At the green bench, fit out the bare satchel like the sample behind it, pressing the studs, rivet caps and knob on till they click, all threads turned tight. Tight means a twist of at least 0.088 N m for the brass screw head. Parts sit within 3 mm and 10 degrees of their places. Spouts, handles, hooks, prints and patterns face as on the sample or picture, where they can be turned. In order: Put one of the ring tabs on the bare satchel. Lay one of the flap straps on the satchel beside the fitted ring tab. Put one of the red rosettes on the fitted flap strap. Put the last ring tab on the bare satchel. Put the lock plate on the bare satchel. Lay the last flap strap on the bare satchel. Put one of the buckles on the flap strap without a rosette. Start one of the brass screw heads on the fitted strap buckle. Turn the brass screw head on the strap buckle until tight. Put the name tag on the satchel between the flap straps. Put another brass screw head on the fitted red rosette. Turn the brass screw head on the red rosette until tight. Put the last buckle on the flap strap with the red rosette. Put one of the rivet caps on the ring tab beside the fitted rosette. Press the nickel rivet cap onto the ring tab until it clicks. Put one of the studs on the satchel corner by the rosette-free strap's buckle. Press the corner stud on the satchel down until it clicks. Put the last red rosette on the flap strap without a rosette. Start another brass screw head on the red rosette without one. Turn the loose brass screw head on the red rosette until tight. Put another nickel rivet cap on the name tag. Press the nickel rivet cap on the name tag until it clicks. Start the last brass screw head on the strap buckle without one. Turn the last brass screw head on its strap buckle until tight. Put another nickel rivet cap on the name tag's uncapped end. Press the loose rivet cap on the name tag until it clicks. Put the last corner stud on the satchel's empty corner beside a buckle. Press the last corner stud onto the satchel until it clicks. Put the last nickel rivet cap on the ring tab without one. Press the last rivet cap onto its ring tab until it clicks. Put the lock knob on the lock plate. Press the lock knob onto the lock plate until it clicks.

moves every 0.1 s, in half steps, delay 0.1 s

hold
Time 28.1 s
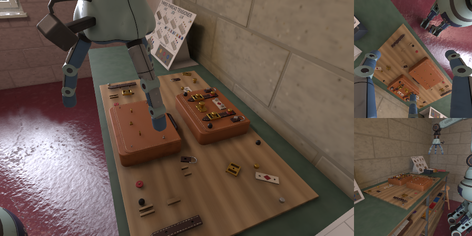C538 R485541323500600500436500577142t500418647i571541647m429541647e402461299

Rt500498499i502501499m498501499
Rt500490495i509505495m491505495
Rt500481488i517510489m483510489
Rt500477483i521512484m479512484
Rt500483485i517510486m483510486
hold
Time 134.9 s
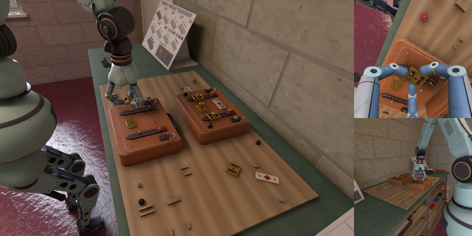C538 R465600397499600503593499537029t500480631i522511632m478511632e407475412

R501512498
R500504500
hold
hold
hold
R501504498499498504500
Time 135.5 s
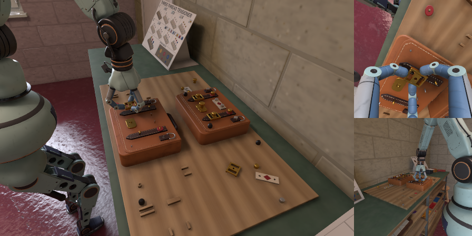C538 R466602396500600503593499537029t500480631i522511632m478511632e408475412

R501508498499500509500
R503508499
R502504501
R500506500
R498508499
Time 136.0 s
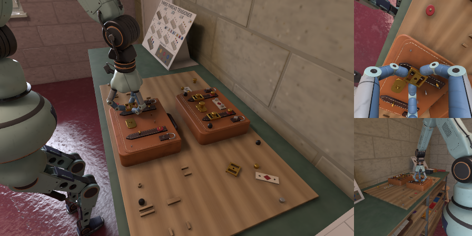C538 R466604396496600502593503537029t500480631i522511632m478511632e411477412

R500508500
R500508500
R500508500
R500508500m510498495
R500508500
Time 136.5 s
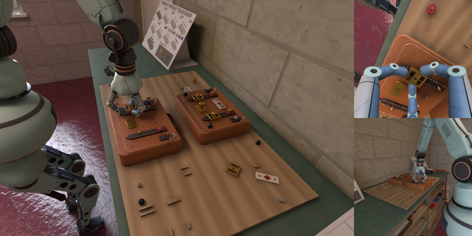C538 R466606396496600502593503537029t500480631i522511632m478511632e413478412

R500508500
R500506500
R500500500m510498496
Ri489498495
hold
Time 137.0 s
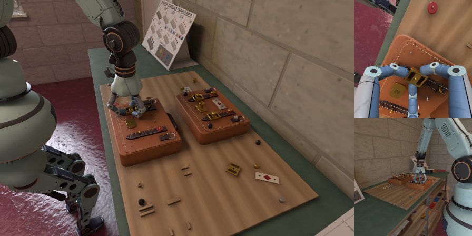C538 R466607396496600502593503537029t500481631i522511632m478511632e413478411

Rm510497495
hold
Rt500502499
Ri491497496m509498496
Rt500501500i496499499m504499499
Rt500499500i501500500m499500500
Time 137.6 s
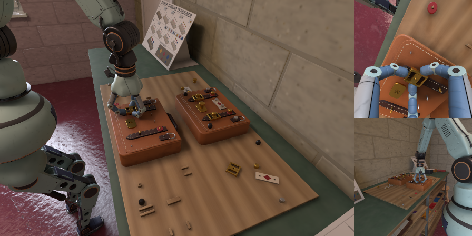C538 R466607396496600502593503537029t500481631i522512632m478511632e413478411

R500498500t500497500i502501500m498501500
Rt500495500i504502499m496502499
R500500500t500490501i506504501m494504501
Rt500491501m495504501
Rt500494501i502502500m498502500
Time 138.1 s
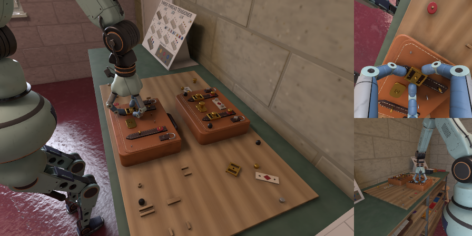C538 R466607396496600502593503537043t500473631i527515633m473514633e413478411

Rt500497501
Rt500497501
Rm501500500
Rt500498501
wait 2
R500484500t500508501i492496500m508496500
R504466505500498500500t500511501i489494500m510494500
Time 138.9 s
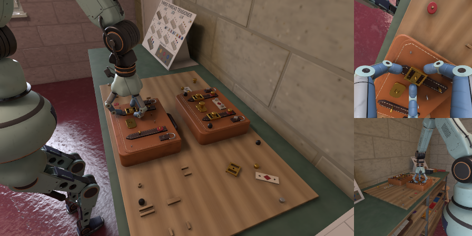C538 R466607396495600502593503537047t500468632i528516632m473515633e412478412

R518460523500496500500t500510500m509495500
R533466544500492500500t500504500i496498500
R546486561500486500500t500503500i498499500
R554504569500482500500t500498499i499499499m501499499
R558514574501482498500t500501498i494497497m505497497
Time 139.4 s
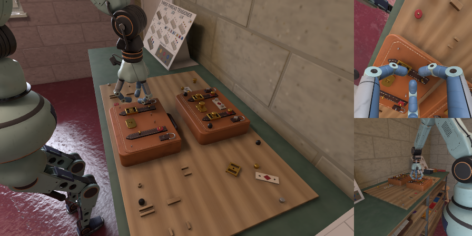C538 R473599406495600501590504544024t500480633i518510632m483510633e413478417

R558516574499480497500t500501499i498499499m502499499
R558516574499478497500t500505499i495498498m505497498
R558516574501476498500t500499501i502501502m498501502
R558516574501476498500t500500501
R556516573499478497500m497502502
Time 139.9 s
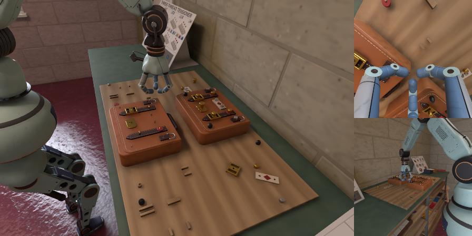C538 R489604426496600500579503561019t500481632i514509631m486508631e423488425

R556516573499478497500
R558516574502478497500
R558516574502478497500
R556516573499478497500
R551516567499478497500
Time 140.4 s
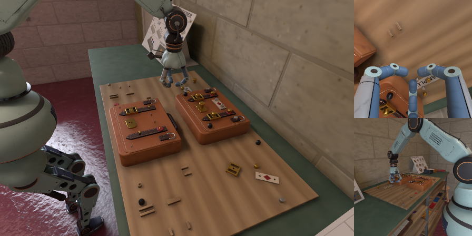C538 R503607445498600500566502575022t500481632i516509633m484509633e431498432

R545514558502482497500
R534508543502486497500
R523506530501490498500
R511502515
R504502505500498500500
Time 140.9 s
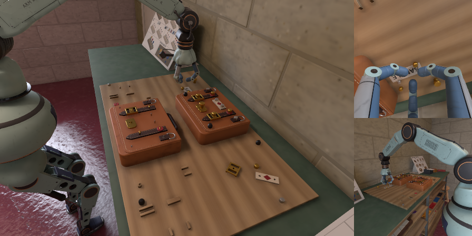C538 R513611459499600499554501584022t500481632i516509633m484509633e438510439

hold
hold
R497512501
R494526501
R494532501
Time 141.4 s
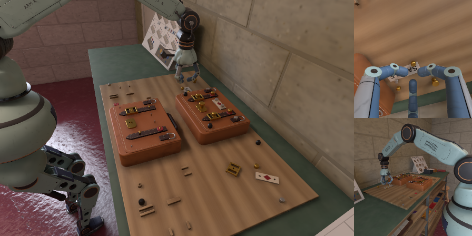C538 R513613459499600499553501585022t500481632i516509633m484509633e438511439

R496532502
R497532501
R500530500
R500522500
R500516500
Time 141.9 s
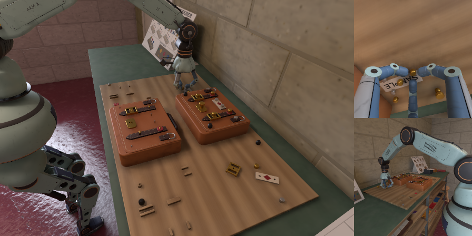C538 R512621460499600499553501585022t500481632i516509633m484509633e440515440

hold
R500502500
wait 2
Rt500505500i496498500m504498500
hold
R500504500t500505500i496498500m504498500
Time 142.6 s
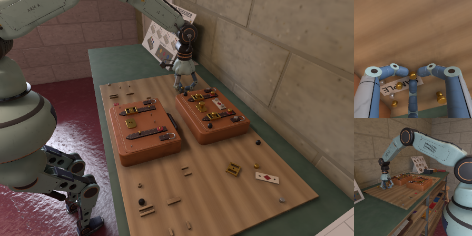C538 R512622460499600499553501585018t500483632i515509632m485509632e440515440

Rt500504500i496498500m504498500
Rt500504500i496498500m504498500
Rt500499500i496498500m502499500
R498506499500500500500t500501498i497498497m504498497
Rt500504496i493496494m507496494
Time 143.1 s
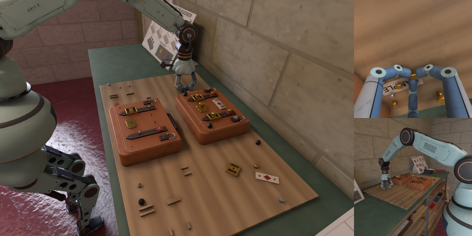C538 R513622460499600499553501585011t500487633i512507633m488507633e440515440

R500504500t500508495i490494492m510494492
R500502500i491495494m509495494
Rt500506497
hold
hold
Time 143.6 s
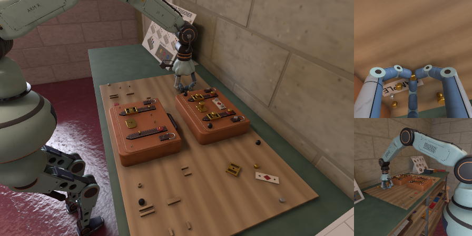C538 R512622460499600499553501585009t500488631i511506631m489506631e440515440

R500492500
R498482499500498500500
R495466494500490500500
R487454484500482500500
R473452462500470500500
R458460442500460500500
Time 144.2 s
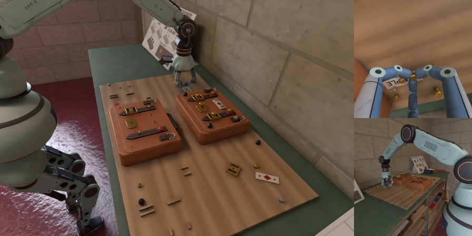C538 R511616458500600499547501588009t500488631i511506631m489506631e437510439

R450470429500452500500
R446478426500448500500
R445482425499446502500
R445482425499444502500
R445482425499444502500
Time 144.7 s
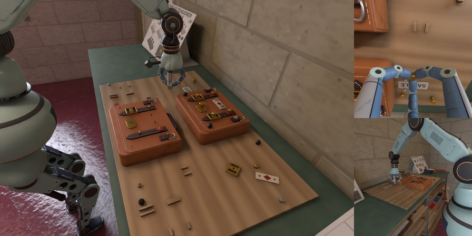C538 R497607438500600500499500600009t500488631i511506631m489506631e426491428

R446482426499444502500
R446482426499444502500
R446482426499446502500
R446482426500444500500
R445482425500444500500
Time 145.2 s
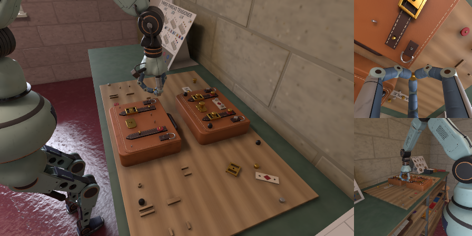C538 R484603419500600500455500589009t500488631i511506631m489506631e418482422

R446484426499450502500
R447486429499456502500
R456494438499464502500
R464504451497474501500
R479516471497486501500
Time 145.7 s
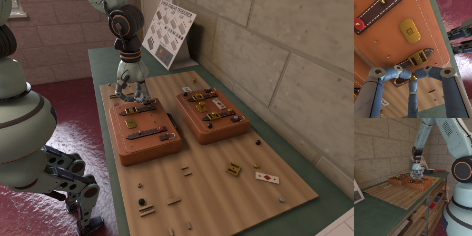C538 R470599400500600500421499561009t500488631i511506631m489506631e409475414

R491520489
hold
R502504501
hold
hold
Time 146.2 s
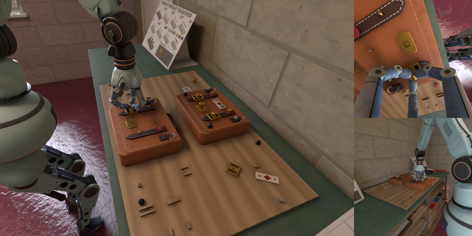C538 R467602396499600499417500556009t500488631i511506631m489506631e409476413

R500500500
R500504500
R500510500
R500510500
R500506500
R500506500
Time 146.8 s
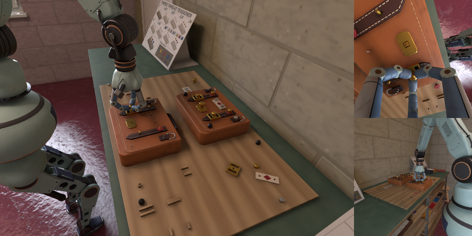C538 R467604396499600499417500556009t500488631i511506631m489506631e410476413

R500506500
R500506500
R500508500t500506496i492494494m508495495
hold
R500500500
